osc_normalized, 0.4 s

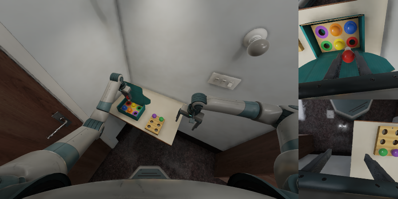R 453 -255 167, 0 0 -100, 55 83 0, 110. L 723 189 150, 21 -11 -97, 47 88 0, 41. Base. Head 0 50. Camera 133 -1 826, 64 0 -77, 0 -100 0

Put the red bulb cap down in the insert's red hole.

[0.001, 0.002, 0.000, 0.000, 0.000, 0.000, -0.71, 0.038, 0.051, -0.250, 0.000, 0.000, 0.000, 0.39, 0.000, 0.000, 0.000, 0.000, 0.000]
